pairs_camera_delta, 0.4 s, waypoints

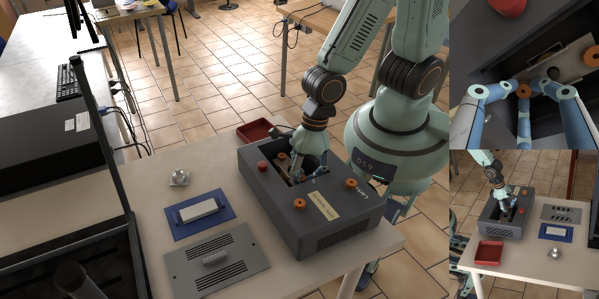R 203 71 795, -6 85 53, 66 -37 66, 21, tips 0 -19 147, 15 9 147, -17 9 146. Base. Camera 664, -9 -75 -65

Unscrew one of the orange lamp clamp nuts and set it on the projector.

position x=-1 y=+1 z=+0 rotation rx=-3.4 ry=-31.1 rz=-27.3 grip=-16 thumb thumb_x=+0 thumb_y=+10 thumb_z=-4 index index_x=-9 index_y=-6 index_z=-6 middle middle_x=+10 middle_y=-5 middle_z=-5
